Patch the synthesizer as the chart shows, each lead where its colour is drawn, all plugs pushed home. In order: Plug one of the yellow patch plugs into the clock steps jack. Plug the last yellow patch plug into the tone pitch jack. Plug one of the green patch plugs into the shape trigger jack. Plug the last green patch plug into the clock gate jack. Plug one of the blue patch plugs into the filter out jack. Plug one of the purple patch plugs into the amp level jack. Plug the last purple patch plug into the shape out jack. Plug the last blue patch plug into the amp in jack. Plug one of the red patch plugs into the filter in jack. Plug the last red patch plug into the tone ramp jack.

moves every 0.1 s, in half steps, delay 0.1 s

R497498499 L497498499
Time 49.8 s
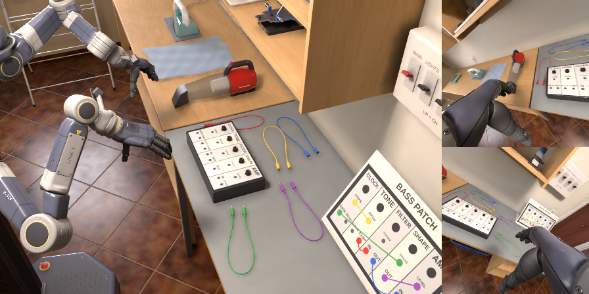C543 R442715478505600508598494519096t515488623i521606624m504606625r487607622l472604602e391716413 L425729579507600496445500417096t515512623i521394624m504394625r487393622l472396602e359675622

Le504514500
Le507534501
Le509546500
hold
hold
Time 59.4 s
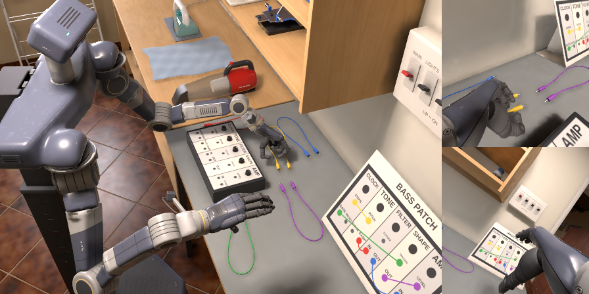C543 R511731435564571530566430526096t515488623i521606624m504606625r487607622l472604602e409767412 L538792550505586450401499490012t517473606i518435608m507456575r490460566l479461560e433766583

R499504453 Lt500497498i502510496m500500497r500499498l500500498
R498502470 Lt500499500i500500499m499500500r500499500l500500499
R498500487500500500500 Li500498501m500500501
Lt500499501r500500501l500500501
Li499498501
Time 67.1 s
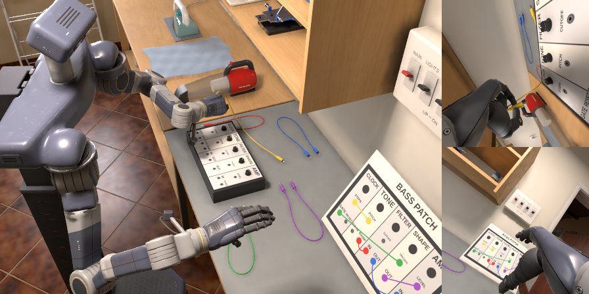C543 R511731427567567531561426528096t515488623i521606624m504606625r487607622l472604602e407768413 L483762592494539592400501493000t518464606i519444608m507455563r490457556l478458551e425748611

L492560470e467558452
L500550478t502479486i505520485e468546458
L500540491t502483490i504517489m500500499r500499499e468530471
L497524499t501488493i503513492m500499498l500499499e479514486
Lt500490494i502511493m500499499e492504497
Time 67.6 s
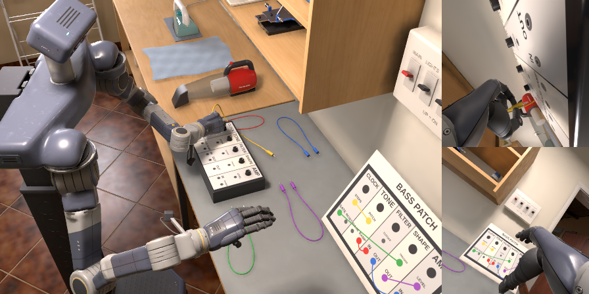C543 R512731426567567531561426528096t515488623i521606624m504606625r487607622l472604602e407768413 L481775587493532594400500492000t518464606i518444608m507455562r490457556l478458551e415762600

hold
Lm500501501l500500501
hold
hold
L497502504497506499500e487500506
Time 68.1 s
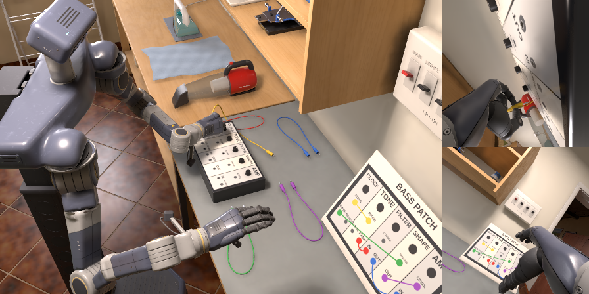C543 R512731426567567531561426528096t515488623i521606624m504606625r487607622l472604602e407768413 L481776587493532594400500493000t518464606i519444608m507455562r490456555l478457550e414762600

L497504504494510496500e476498510
L496506502493512495500e472494512
L496506502494510496500
L496508502496506497500e483496506
L498510501
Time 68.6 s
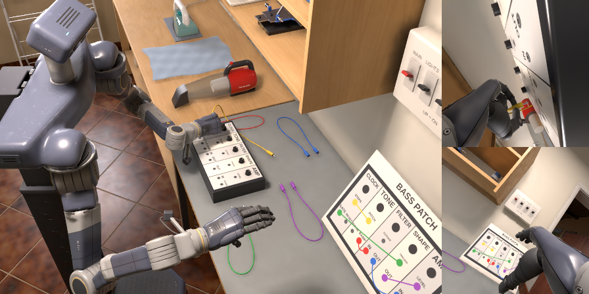C543 R511731426567567531561426528096t515488623i521606624m504606625r487607622l472604602e407768413 L481777588502537593400503501000t518464606i519444608m507455562r490456555l478457551e409761602

L497512499
L497512499
L498512501
L498510501
L498508501t501488494i502512493m500500501r500500501l501501500
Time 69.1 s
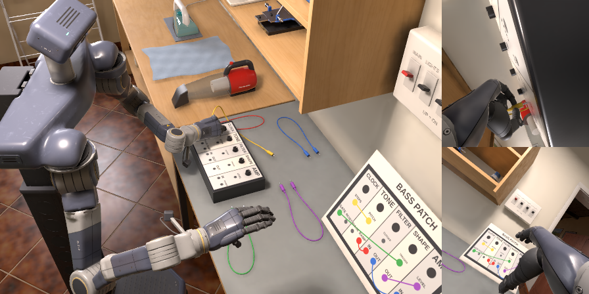C543 R512731426567567531561426528096t515488623i521606624m504606625r487607622l472604602e407768413 L481780588502537593400503501000t518464606i519444608m507455562r490456555l478457551e407761602

Lt502486492i503514491
Lt503483490i503516489
Lt503482489i501519486
Lt505479487i504520485
Lt505478485i505521483
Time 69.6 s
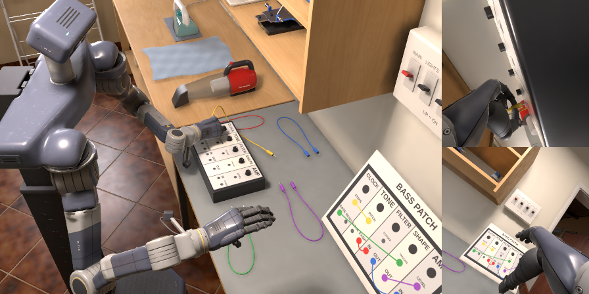C543 R512731426567567531561426528096t515488623i521606624m504606625r487607622l472604602e407768413 L481781588502537593400503501000t516464606i519444608m507455563r490457556l478458551e407761602

hold
Li505521484
L498502501
L496508500
L496514500
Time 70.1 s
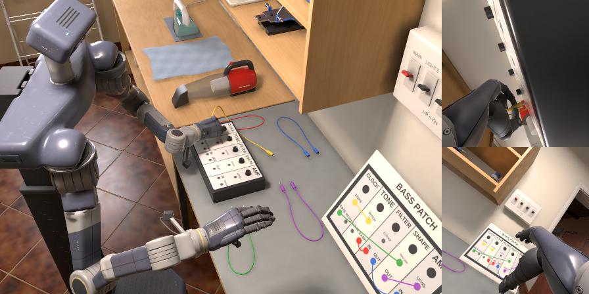C543 R512731426567567531561426528096t515488623i521606624m504606625r487607622l472604602e407768413 L481781588502537593400503501000t516464606i519444608m507455563r490457556l478458551e407761602

L496516500
L496518500
L496518500
L496520500
L494516501
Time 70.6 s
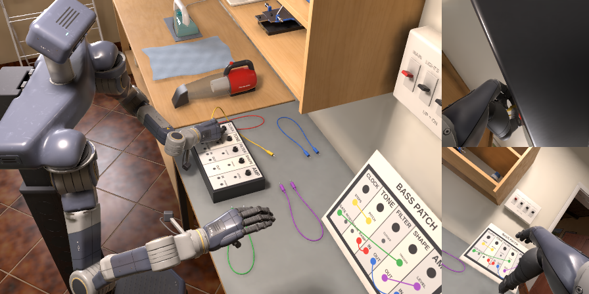C543 R512731426567567531561426528096t515488623i521606624m504606625r487607622l472604602e407768413 L481784587503537593400504501000t516463605i518443608m507455563r490457556l478458551e407761602

L494514501
L496508502
L498502501
hold
hold
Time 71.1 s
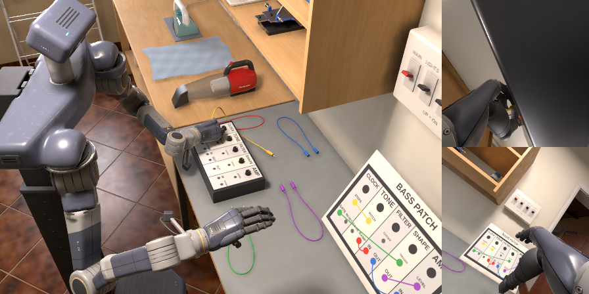C543 R512731426567567531561426528096t515488623i521606624m504606625r487607622l472604602e407768413 L481784587502537593400504501000t516463605i518443608m507455563r490457556l478458551e407761602

hold
L499498503
L501494502
hold
Lt503480487i504520486
Lt504478485i505522484
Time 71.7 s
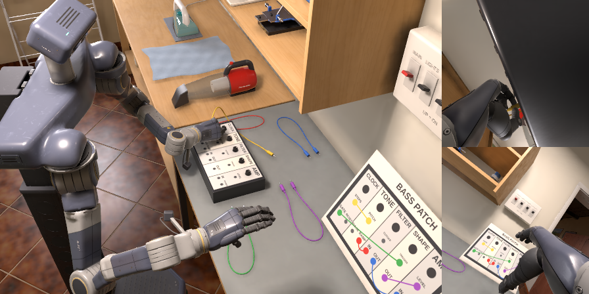C543 R512731427567567531561426528096t515488623i521606624m504606625r487607622l472604602e407768413 L481783587502537593400503501000t517464606i519444608m507455563r490457556l478458551e407761602

hold
Lt502483489i503517488
Lt501494497i501506497
Lt500501500i500499500
Lt500502500i500498500
Lt500503500i500496500
Lt500504500i500496500
Lt500506500i499494499m500501505r500502503l500501504
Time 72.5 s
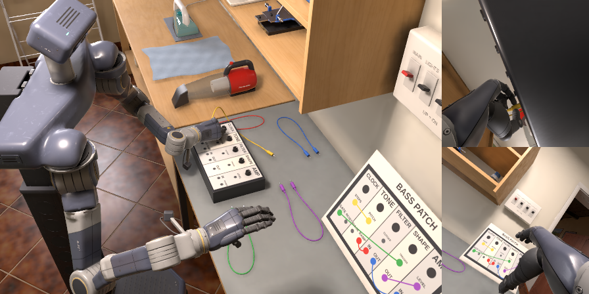C543 R512731426567567531561426528096t515488623i521606624m504606625r487607622l472604602e407768413 L481783587502537593400503501004t517467606i519441609m507455563r490457556l478458551e407761602

Lt500504500i499496499m500502507r500501503l500501503
Lt500501500m500502508r500501505l501502506
Lm499500506r500501503l500500503
Lm499499504r500503504l500500503
Lm500499503r500501505l500500502
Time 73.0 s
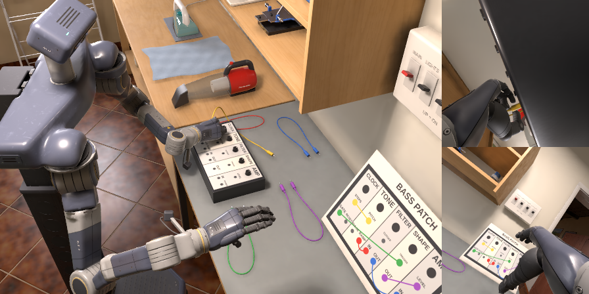C543 R512731426567567531561426528096t515488623i521606624m504606625r487607622l472604602e407768413 L481783588502537593400503501009t517470606i518436608m506457572r490459561l478460556e407761602

Lm500500502r500501503
Lr500500502
Lr500500501l500500501
L498494501
L497476499
L497454495
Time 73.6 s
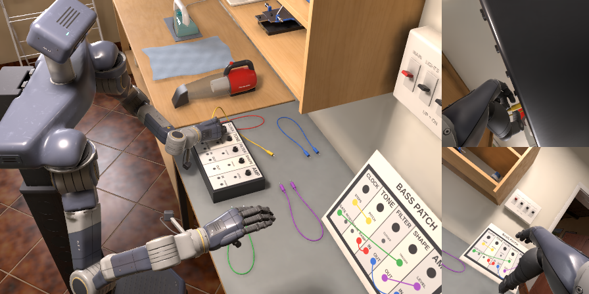C543 R512731426567567531561426528096t515488623i521606624m504606625r487607622l472604602e407768413 L481783588502537593400503501009t517470606i518436608m506457574r490460566l478460559e407761602

L498430492498500501500l501501501e497516481
L499416489494500501500e495528464
L504420489480500501500e509528460
L511432490464498500500e530522462
L523450488455498500500e553510471
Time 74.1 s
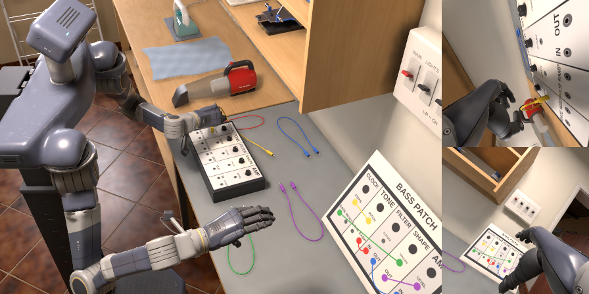C543 R512731426567567531561426528096t515488623i521606624m504606625r487607622l472604602e407768413 L482765585502544590400502501009t517470606i518436608m506457574r490460566l479461560e408765596

L538468486451498500500e563502478
L546480486448498499500e563496482
L549488487445498498500e553490489
L549494487445498498500
L551498486445496498500
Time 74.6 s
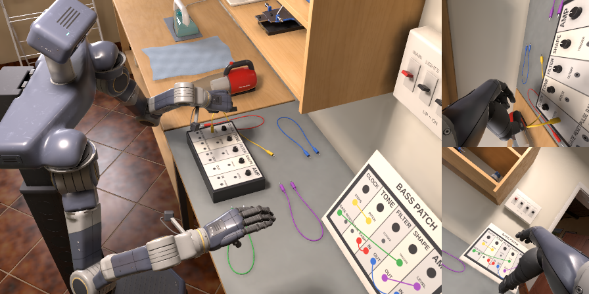C543 R512731426567567531561426528096t515488623i521606624m504606625r487607622l472604602e407768413 L492759580500580560400502498009t517470606i518436608m506457574r490460566l479461560e423766590

L551500486445496498500
L549502487445498498500
L550504488445498496500
L550506488445496496500
L550508488446496496500
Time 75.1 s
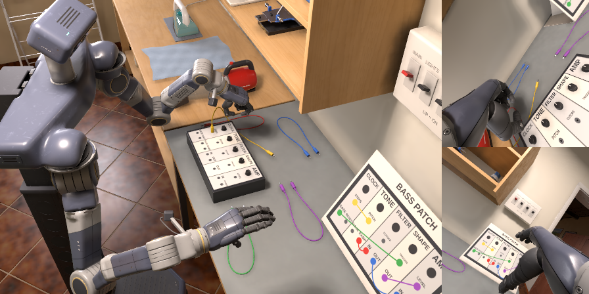C543 R512731426567567531561426528096t515488623i521606624m504606625r487607622l472604602e407768413 L507760574500599513400501495009t517470606i518436608m506457574r490460566l479461560e431764589

L550508488446496496500
L549510487446496496500
L551512486446496496500
L552512483455498496500e509498496
L550512484473498496500
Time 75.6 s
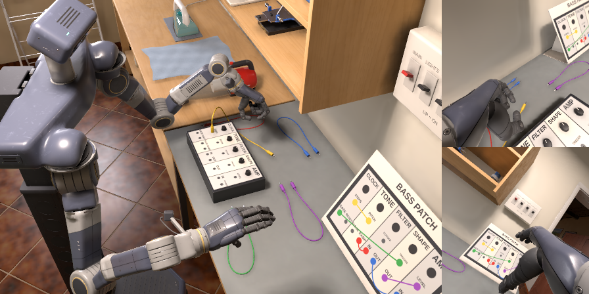C543 R512731426567567531561426528096t515488623i521606624m504606625r487607622l472604602e407768413 L522762568503593462400500491009t517470606i518436608m506457574r490460566l479461560e434764586

L536508487487498497500
hold
hold
hold
L498500501
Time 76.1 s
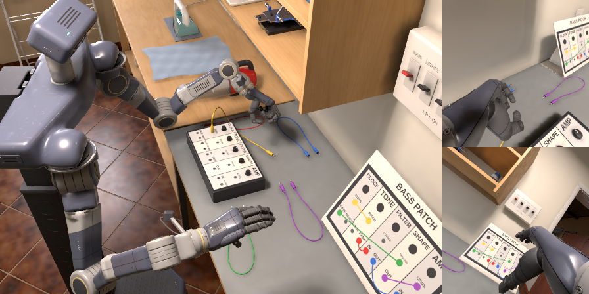C543 R512731426567567531561426528096t515488623i521606624m504606625r487607622l472604602e407768413 L530763565505587450401500490009t517470606i518436608m506457574r490460566l479461560e436763585

hold
L501500502
L509504504500496500500
L514512506500488500500
L509530504500472500500
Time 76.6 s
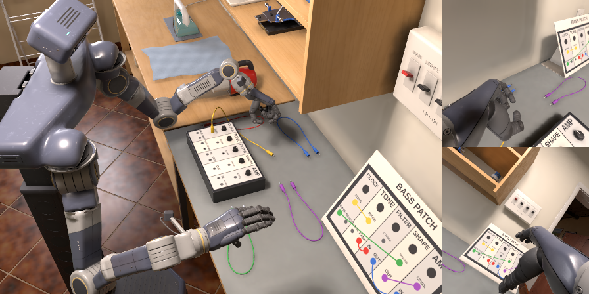C543 R512731426567567531561426528096t515488623i521606624m504606625r487607622l472604602e407768413 L531764566506587450401500489009t517470606i518436608m506457574r490460566l479461560e436763585

L500546500500456500500
L495550498502450499500
L495548498502450499500
L495550498500450500500
L495552498500452500500
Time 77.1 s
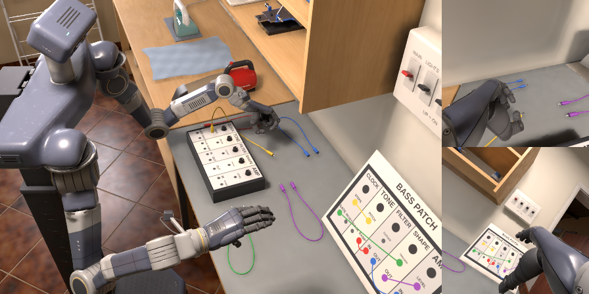C543 R511731426567567531561426528096t515488623i521606624m504606625r487607622l472604602e407768413 L532776566524587456412500453009t517470606i518436608m506457574r490460566l479461560e428770576

L496554497502464499500
L497554499502478499500
L498548501500488500500
L496536502
L498518501
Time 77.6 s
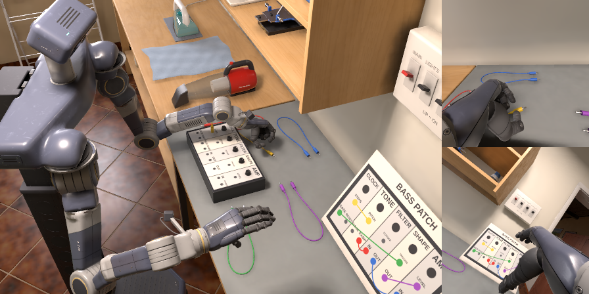C543 R512731426567567531561426528096t515488623i521606624m504606625r487607622l472604602e407768413 L532790566535587465429500429009t517470606i518436608m506457574r490460566l479461560e421774568

L498504501
hold
hold
L509508509
L520520517
L516532514500502500500
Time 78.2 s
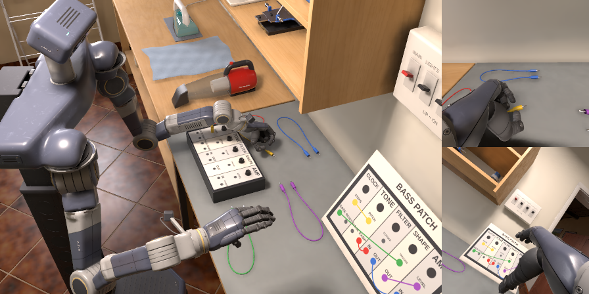C543 R512731426567567531561426528096t515488623i521606624m504606625r487607622l472604602e407768413 L533793567535587465429500429009t517470606i518436608m506457574r490460566l479461560e421774568

L505540506
L496538502
L496528500500500500500
L498512501
hold
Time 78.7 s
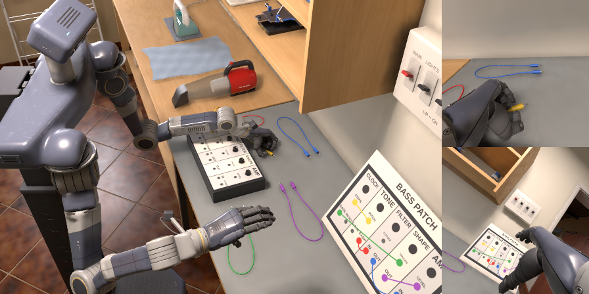C543 R512731426567567531561426528096t515488623i521606624m504606625r487607622l472604602e407768413 L535802569535587465429500430009t517470606i518436608m506457574r490460566l479461560e421774568

L498500501
hold
Lt501499501
Lt500496500i500504500
Lt500495500i500505500
hold
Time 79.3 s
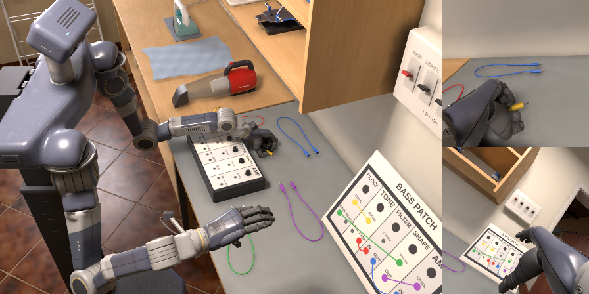C543 R512731426567567531561426528096t515488623i521606624m504606625r487607622l472604602e407768413 L535803569535587465429500430008t518469606i518437608m506457574r490460566l479461560e421775568

Li501505500
Li501505500
Lt500503500i500501500
Lt501493496i502508495m500500499r500500499l500500499
Lt502483491i503516490m500500497r500500497l500500497
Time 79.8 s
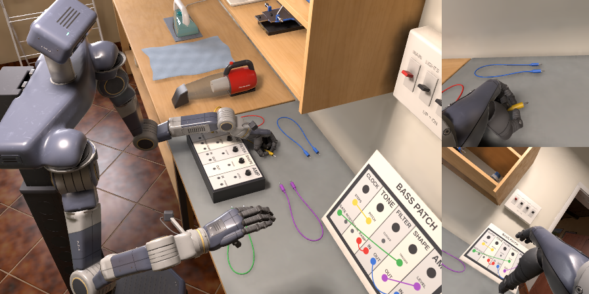C543 R512731426567567531561426528096t515488623i521606624m504606625r487607622l472604602e407768413 L535803569535587465429500430002t518466606i519442608m506457574r490460566l479461560e421775568

Lt503480489i504518488l501500497
Lt502485492i502514491m500500497r500500497
Lt501489495i502511494m500500497r500500497l501499497
Lt501490495i502510494m500500497
Lm500500497r500500497
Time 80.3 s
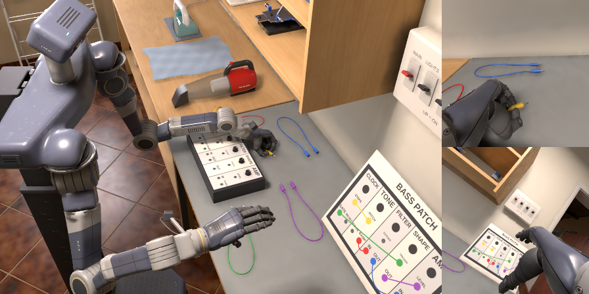C543 R512731426567567531561426528096t515488623i521606624m504606625r487607622l472604602e407768413 L535803569535587465429500430000t518465606i519444608m506457570r490460562l479461556e421775568

Lm500500497r500500497l500500498
hold
L498496501m500500497r500499497l500500498
L498476501e507496510
L500450500503502501500e515492517
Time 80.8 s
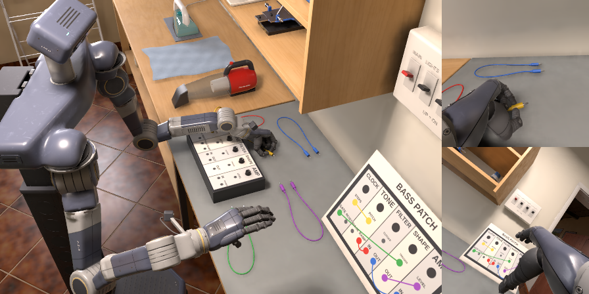C543 R512731426567567531561426528096t515488623i521606624m504606625r487607622l472604602e407768413 L535803569534587465429500430000t518464606i519444608m506457566r491460558l479460553e421775568

L498430501512508510500m500499498r499499499l500499499
L497420499521518521500
L496418497530524525500t501488494i502512493r499499499
L494420496537528529500t501486492i503514491m500499499r500498499l500499499
L491422496540530527500t502484490i503516489
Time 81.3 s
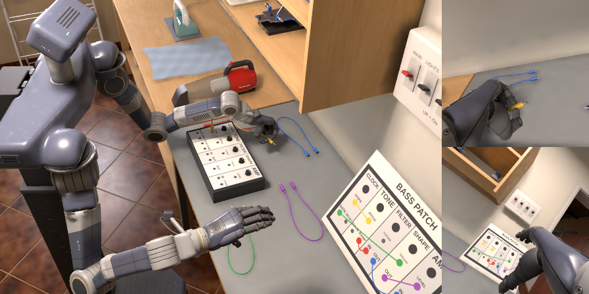C543 R512731426567567531561426528096t515488623i521606624m504606625r487607622l472604602e407768413 L534785569520595475421501438000t518464606i520444608m506456563r490459556l479459551e431769575

L489424496542528526500t503481488i500518488
L482426496543528523500t503480487i503520486
L475430499544528521500t503479486i505521485e547454523
L462440505545530518500
L452450511544528516500
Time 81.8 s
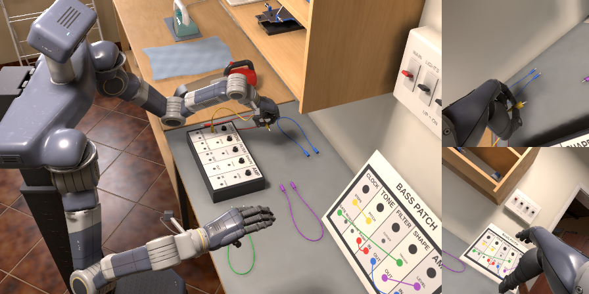C543 R512731426567567531561426528096t515488623i521606624m504606625r487607622l472604602e407768413 L530765569495599513407501462000t517464606i519444608m506455562r490457556l478458551e448757581

L442464513545528513500
L433476518546528511500
L428488518547528508500
L427498519547528505500e452518533
L425506520548528503500e436522537
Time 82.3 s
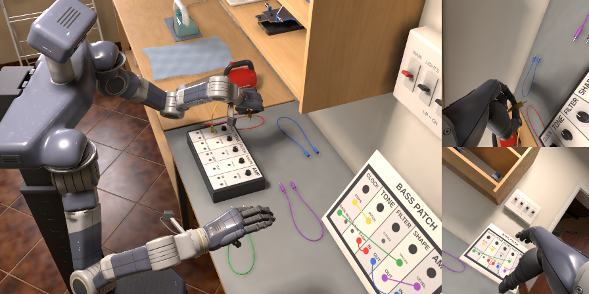C543 R512731426567567531561426528096t515488623i521606624m504606625r487607622l472604602e407768413 L514756574494583555401501489000t517464606i519444608m506455562r490457556l478458551e445756588

L427510519547528501500
L429514515545526500500e409532519
L433518509541524497500e387544498
L443526497538522495500e383542485
L455534482532520493500e411516502
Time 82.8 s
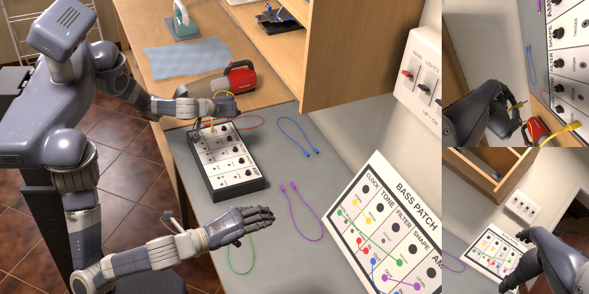C543 R512731427567567531561426528096t515488623i521606624m504606625r487607622l472604602e407768413 L495758580512552584401500514000t517464606i519444608m506455562r490457556l478458551e420765594

L464544473529518495500e454486532
L474554471519510497500e483482529
L483560470508504498500e498496505
L491554478e500502496
L496542491
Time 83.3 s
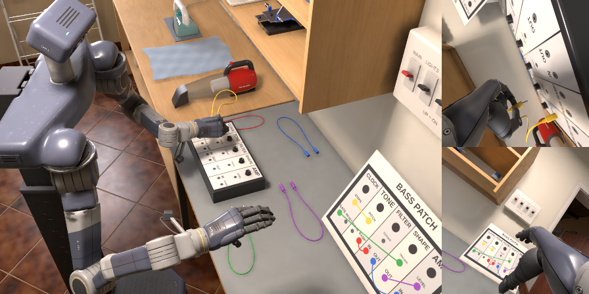C543 R512731426567567531561426528096t515488623i521606624m504606625r487607622l472604602e407768413 L488769573526532591404500527000t517464606i519444608m506455562r490457556l478458551e408765597

L497524499t503480487i505520484
Lt502484491i504516488m500500499r500499499
L498500501498500501500t501489494i503513491l500499499
Lt501491495i502510493
hold
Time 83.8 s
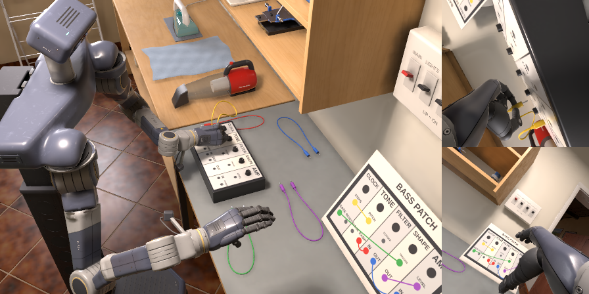C543 R512731426567567531561426528096t515488623i521606624m504606625r487607622l472604602e407768413 L487775572526532591404500527000t517464606i519444608m506455562r490456555l478458550e407764597

Lm500500501l500500501
hold
hold
hold
hold
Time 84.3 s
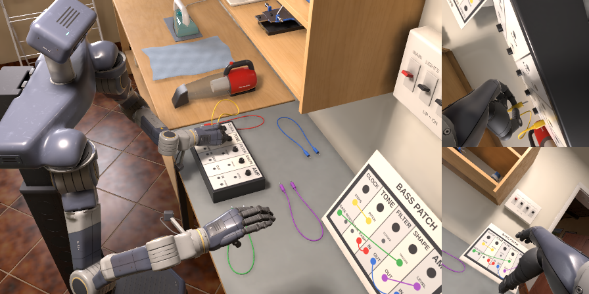C543 R512731426567567531561426528096t515488623i521606624m504606625r487607622l472604602e407768413 L487775572526533591404500527000t517464606i519444608m506455562r490456555l478457551e407765597

hold
Lr499501501
hold
hold
hold
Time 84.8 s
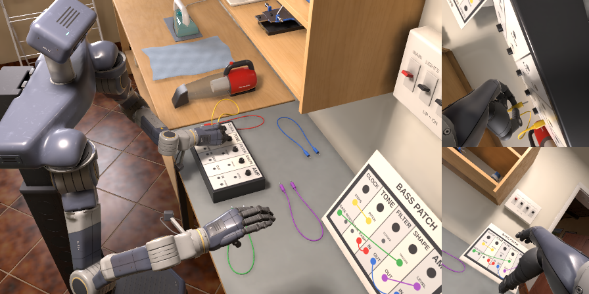C543 R512731426567567531561426528096t515488623i521606624m504606625r487607622l472604602e407768413 L487775572526533591404500527000t517464606i519444608m506455562r490457556l478458551e407765597

hold
hold
hold
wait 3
L499508503505500497500
L498514505510500497500
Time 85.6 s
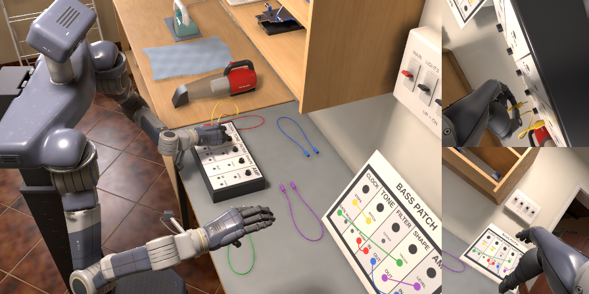C543 R512731426567567531561426528096t515488623i521606624m504606625r487607622l472604602e407768413 L487775572526533591404500527000t517464606i519444608m506455562r489457556l478458551e407765597

L498516505
L499514503
L498512501
L497510499
L497510499
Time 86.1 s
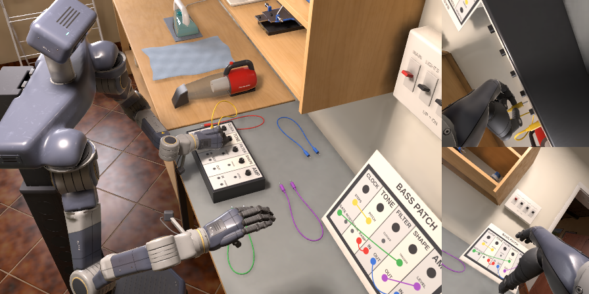C543 R512731426567567531561426528096t515488623i521606624m504606625r487607622l472604602e407768413 L487779573526528592404500527000t517464606i519444608m506455562r489457556l478458551e408764598

L497510499
L497508499t501490495i503512492l501501500
Lt502488494i503514491
L498504501t502485492i504516488
Lt502483491i504518487
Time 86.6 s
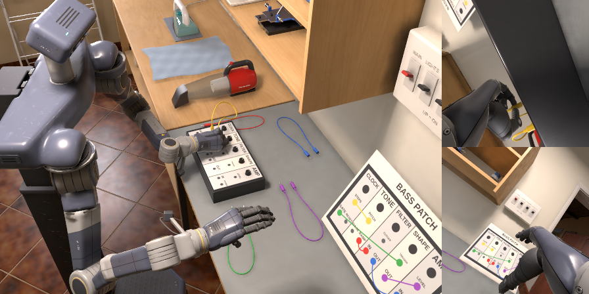C543 R511731426567567531561426528096t515488623i521606624m504606625r487607622l472604602e407768413 L487781572526528592404500527000t517464606i518444608m506455562r489457556l478458551e408764598

Lt503481489i505519485
L498504501t503479487i505521483
L496508502
L496514502
L495516503
